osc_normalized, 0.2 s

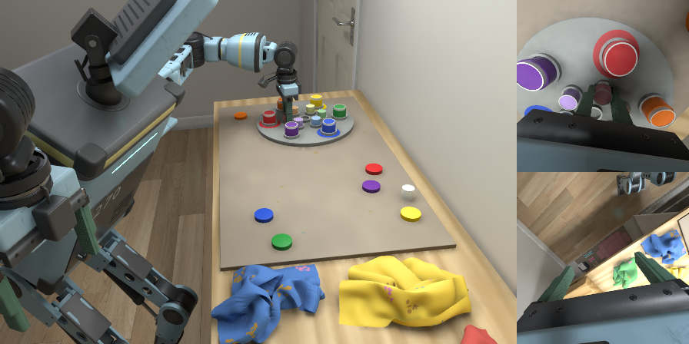R 342 -403 1125, 0 0 -100, 0 100 0, 110. L 318 649 850, 0 -1 -100, -50 86 -1, 29. Base. Camera 700 -668 1484, -30 79 -53, 95 32 -6

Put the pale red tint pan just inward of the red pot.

[0.000, 0.000, 0.000, 0.000, 0.000, 0.000, -1.00, 0.001, 0.001, -0.006, 0.000, 0.000, 0.000, 1.00, 0.000, 0.000, 0.000]
